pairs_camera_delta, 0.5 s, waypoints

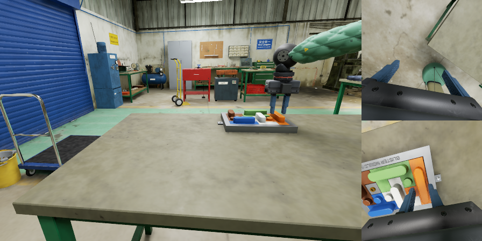R 395 -40 719, 2 95 32, 99 1 -11, 33. L -363 -46 242, 3 95 32, 97 -11 24, 110. Camera 262, -3 -95 -32

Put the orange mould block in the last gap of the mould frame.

R: position x=-61 y=-86 z=+12 grip=+22 | L: position x=-1 y=+0 z=+0
